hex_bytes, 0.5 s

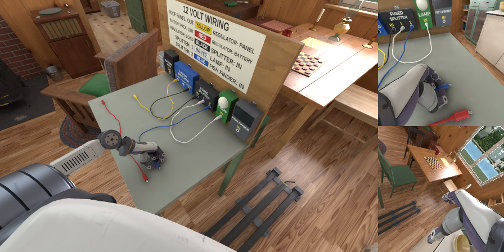R 601 61 69, 0 100 0, 41 0 91, 96, tips 15 -12 123, 21 106 124, 4 106 125, -13 107 122, -28 104 102. L -133 624 303, 33 86 -39, -77 0 -64, 1, tips 18 -33 106, 19 -54 109, 7 -44 67, -10 -40 59, -21 -39 54. Base. Head 24 50. Camera 621, 0 77 64, 100 0 0

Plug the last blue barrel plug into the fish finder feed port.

8008008008008008000008008008008008008008008008008008008008008008008C07A970085A7E974AFFF7FC81380B8008008008017F37EE7F47F77FC7FC7F57E9800800800800800
